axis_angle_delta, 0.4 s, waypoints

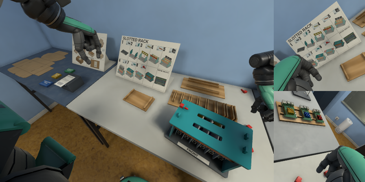R 565 -268 900, -1 1 -100, -73 -68 0, 15, tips 15 26 124, 16 68 125, 6 44 74, -10 40 66, -21 39 60. L 376 358 1125, -1 -1 -100, -100 0 1, 19, tips 15 -23 124, 15 -71 125, 7 -43 74, -10 -40 66, -21 -39 60. Base. Head 28 37. Camera 136 41 1290, 62 37 -69, 46 -88 -6

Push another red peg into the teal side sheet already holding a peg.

right position: 0.3 -1.3 -7.8; rotation: 0.09 -0.11 -0.99 3.3; gripper: 1.5; thumb: 0.0 0.1 0.0; index: 0.0 -0.2 0.0; middle: 0.0 0.0 0.0; ring: 0.0 0.0 0.0; little: 0.1 0.0 0.0
left position: 0.0 0.0 0.0; gripper: 1.9; thumb: 0.0 -0.1 0.0; index: 0.0 0.0 0.0; middle: 0.0 0.0 0.0; ring: 0.0 0.0 0.0; little: 0.0 0.0 0.0
base: 0.0 0.0 0.0
